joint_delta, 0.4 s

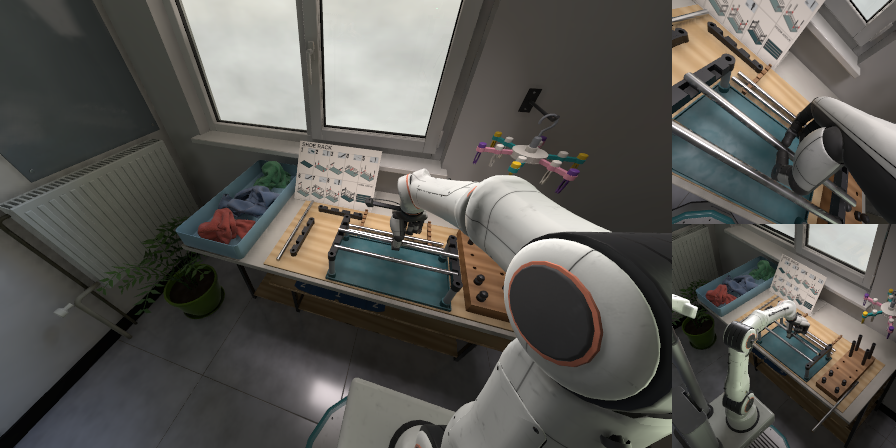R joints -16 7 112 -26 44 12, 583 136 148, -20 -5 -98, 98 1 -21, 0, tips 26 52 154, 26 82 156, 9 64 89, -15 61 80, -31 59 72. Torso joints 458. Base. Camera 21 181 731, 70 21 -68, 29 -96 0

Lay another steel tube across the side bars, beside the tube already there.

R518496506554481430500t501513494i503487493m500499500r500500500l501499501 B500500500
